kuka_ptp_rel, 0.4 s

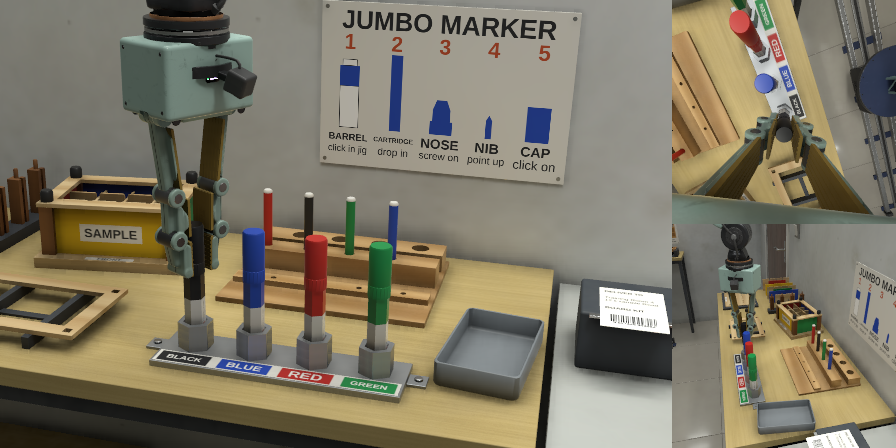R joints 15 39 106 0 35 103, 752 -199 127, 0 0 -100, -88 48 0, 23. Torso joints 144. Camera -163 -594 508, 92 23 -33, 25 -97 2

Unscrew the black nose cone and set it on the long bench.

PTP_REL {A1 -0.07, A2 0.02, A3 -0.07, A4 -0.25, A5 0.16, A6 -34.94}
GRIP(0.0)
